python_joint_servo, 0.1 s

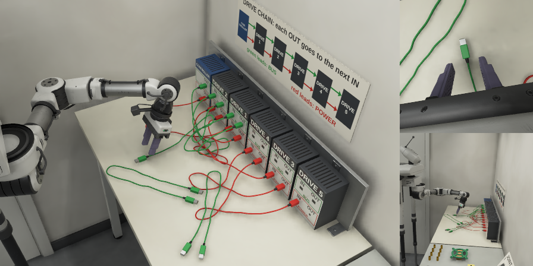R joints -72 85 88 102 -99 -111 143, 630 171 51, -38 -3 -93, -7 100 -1, 44. Torso joints 611. Base. Camera 337 -820 1053, 32 66 -68, 90 -43 1
arm.servo_j([-1.251, 1.476, 1.528, 1.783, -1.725, -1.946, 2.492])
arm.gripper.move(0.044)
torso.move(0.611)
base.move(0.000, 0.000, 0.000)

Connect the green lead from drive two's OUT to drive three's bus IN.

arm.servo_j([-1.276, 1.520, 1.572, 1.820, -1.760, -1.893, 2.488])
arm.gripper.move(0.027)
torso.move(0.602)
